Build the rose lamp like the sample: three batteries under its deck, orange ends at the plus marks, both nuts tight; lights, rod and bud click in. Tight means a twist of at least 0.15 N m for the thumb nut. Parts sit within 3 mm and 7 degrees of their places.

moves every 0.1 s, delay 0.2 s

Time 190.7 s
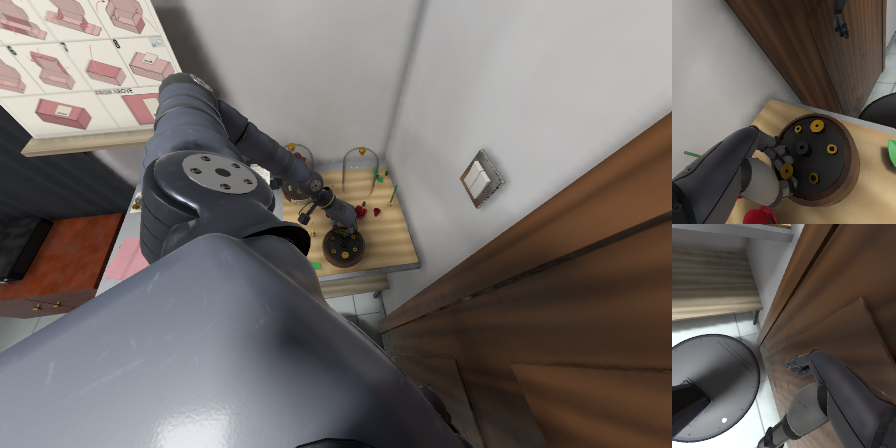C560 R547685218467590473560542568096t515488623i521606624m504606625r487607622l472604602e502612153 L507673341500600500406500534015t516469624i524439625m506439625r490458556l478458551e433566353 E551560

L500501500499548500500
L499501500499553500500
L499501500500555500500e536514509
L500501500500555501500
L500500501500555501500
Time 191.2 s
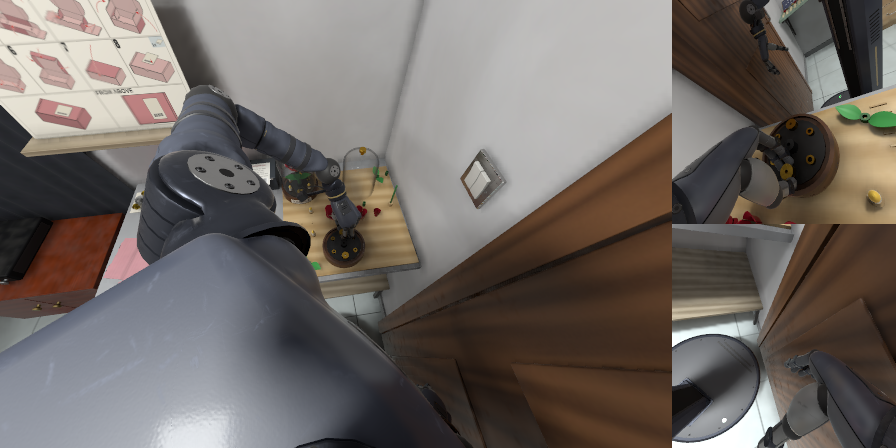C560 R547685218467590473560542568096t515488623i521606624m504606625r487607622l472604602e502612153 L508673340500600499454501589015t515470624i524440625m506439625r490457556l478458551e441573355 E551560

L500501501500556500500e540509505
L499501500501556501500
L498501501501555501500i499507498m501503499
L499501501501555500500t500494499i499504499m501502499e531502501
L499501501501555500500m500503499
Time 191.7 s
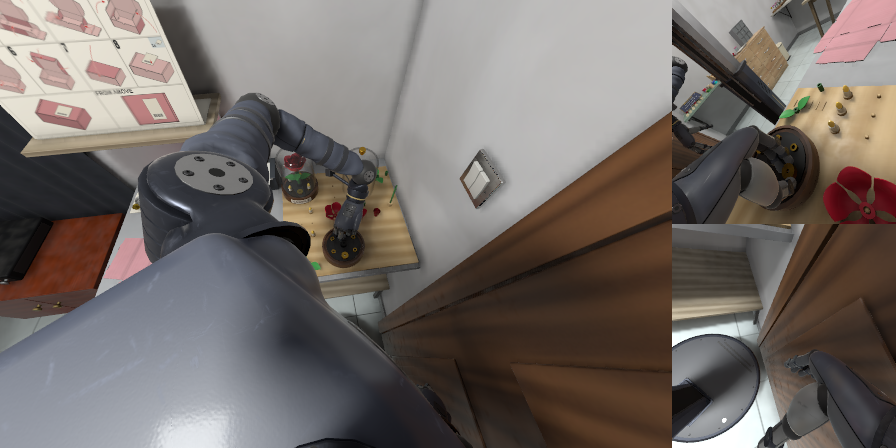C560 R547685218467590473560542568096t515488623i521606624m504606625r487607622l472604602e502612153 L508673340500600499553501585014t514469624i524438625m506441625r490457556l478458551e462578358 E551560

L500500501500555500500t502493498m500504498e526496501
L500501501500553501500t502491498i500505498
L500501501500536501500t502490497m500505498e515495501
L501500501500514500500i499505498
hold
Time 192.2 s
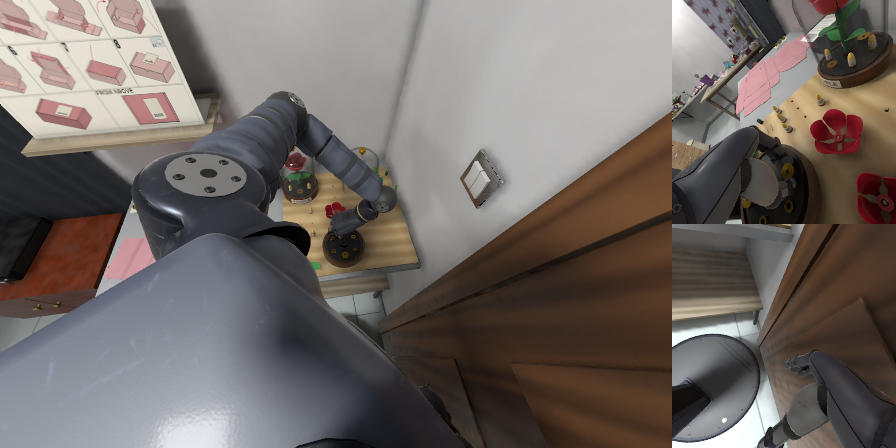C560 R547685218467590473560542568096t515488623i521606624m504606625r487607622l472604602e502612153 L507673340500600499600500498015t513469624i523439625m506441625r490457556l478458551e476577359 E551560

Lt502491498
Lt502492498m500504498
L500500501t501497499i500502499m500502499
L500499501t500501500i500499500m500499500
Lt500502500i500498500m500498500
L501499501501497500500t500502500i500497500m500497500
L500499501501480500500t500503500i500496500m500496500
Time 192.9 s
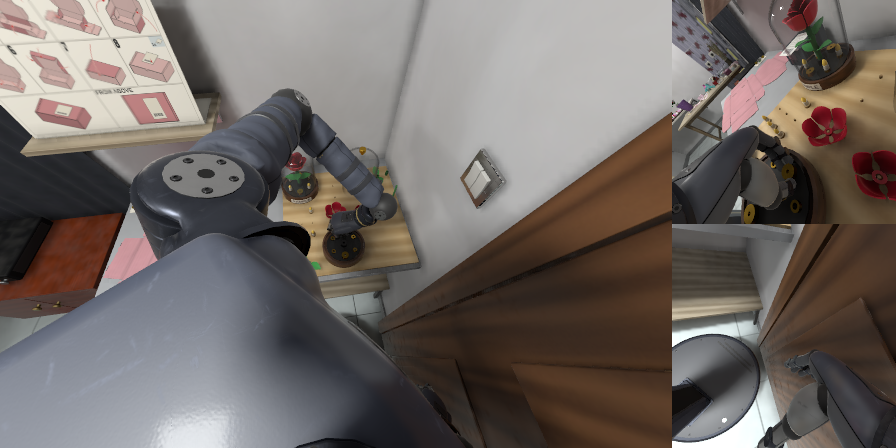C560 R547685218467590473560542568096t515488623i521606624m504606625r487607622l472604602e502612153 L507673340499600499599500485016t513470624i523438625m506440625r490457556l478458551e477576359 E551560

L500500500500459500500t500503500i500496500m500496500
L499500499500448500500t500501500
L500500499500445499500t501501500i500498500m500496500r500501504l500501501
L500500500500445499500t502500500l501502505e473498500
L499500500500445500500r500503504l500502504
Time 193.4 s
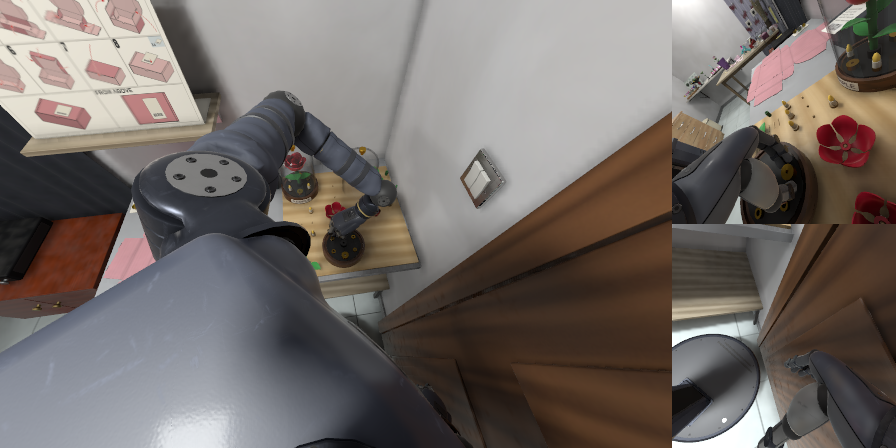C560 R547685218467590473560542568096t515488623i521606624m504606625r487607622l472604602e502612153 L507672340499600500594501535025t513474624i523433625m506435625r490457556l478458551e472577359 E551560

L500500500500445500500r500501505l501502506
L500500499500446499500t500501500r500501505l500501504e463493497
L500500499500446499500r500500504l501501504
L501501498500445499500m499497501
L500501499500445500500
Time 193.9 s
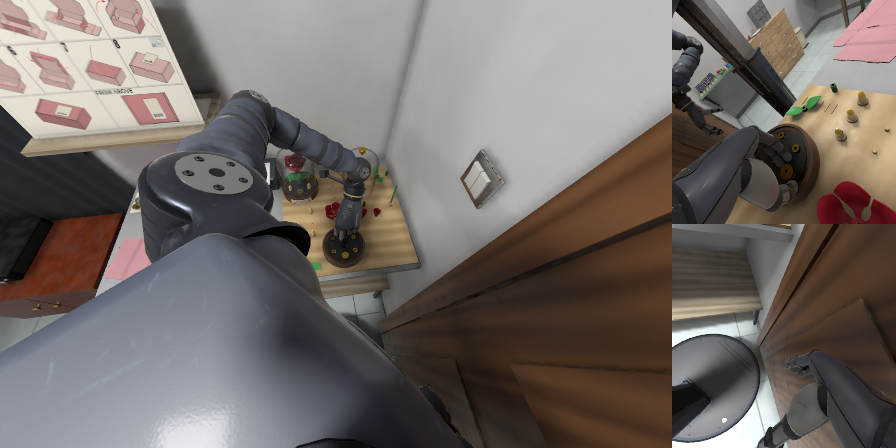C560 R547685218467590473560542568096t515488623i521606624m504606625r487607622l472604602e502612153 L507672341499600500517500598026t515474624i523432625m507434624r490460563l479461557e455576358 E551560

L500500499501446500500
L500500499501451499500e471485492
L500500499500458499500
L500500499501463499500r500500501e487486497
L500500499501473500500m500501500
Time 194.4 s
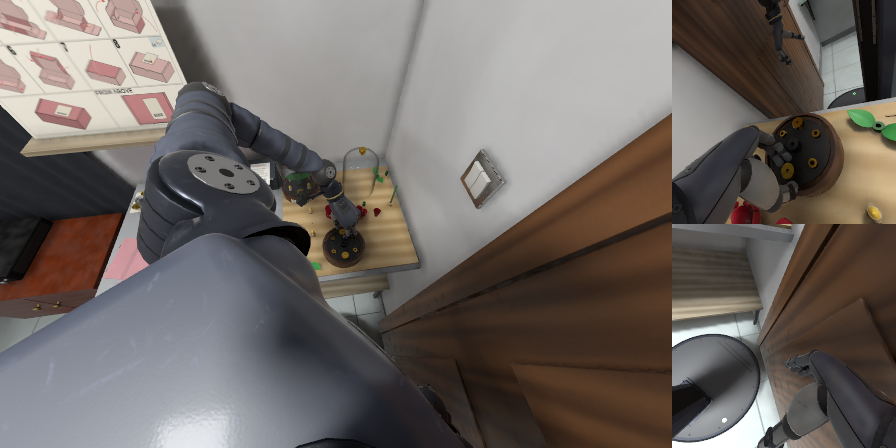C560 R547685218467590473560542568096t515488623i521606624m504606625r487607622l472604602e502612153 L508672341499600500426499568028t515475624i523432625m506431625r490460565l479461559e436569354 E551560

L501499499500484499500
L500500499500490500500
L500500499500492500500
L501500497499492500500e498501499
L500500498500491500500
